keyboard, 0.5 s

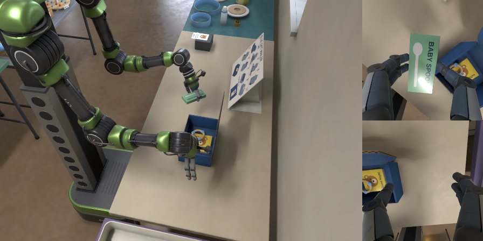R 48 1052 673, 19 98 -6, -23 -2 -97, 120, tips 0 -69 146, 12 68 147, -12 68 147. L 60 1078 1115, 15 98 13, 50 4 -86, 49, tips 0 33 145, 12 -33 146, -12 -33 147. Base. Camera 1243, -1 75 66, 100 1 0

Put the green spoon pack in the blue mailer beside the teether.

R> x1 L> d10 f12 s134 e25 l3 x15
